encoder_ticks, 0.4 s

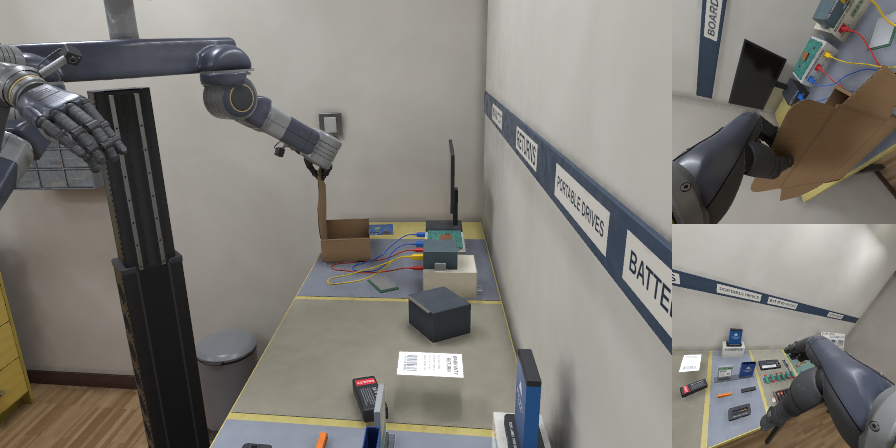R joints 43 58 -30 122 58 -99 34, 465 -162 531, 24 38 -89, 94 13 31, 96, tips 15 -12 123, 21 106 124, 4 106 125, -13 107 122, -28 104 102. L joints 97 59 77 82 -11 -101 -129, -199 622 272, -29 33 -90, -70 -71 -3, 0, tips 15 -39 124, 21 -54 125, 4 -54 125, -13 -51 122, -28 -52 109. Torso joints 833. Base. Camera 1323 -313 656, -80 52 -30, 56 83 -6
2537,2712,1704,3433,2704,926,2440,96,15,-12,123,21,106,124,4,106,125,-13,107,122,-28,104,102,3153,2714,2928,2981,1928,901,578,0,15,-39,124,21,-54,125,4,-54,125,-13,-51,122,-28,-52,109,833,0,0,2048

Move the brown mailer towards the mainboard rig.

2537,2712,1704,3433,2704,926,2440,96,15,-12,123,21,106,124,4,106,125,-13,107,122,-28,104,102,3149,2717,2923,2983,1923,902,583,0,16,-50,121,20,-49,123,4,-51,124,-12,-49,121,-28,-51,109,833,0,0,2048
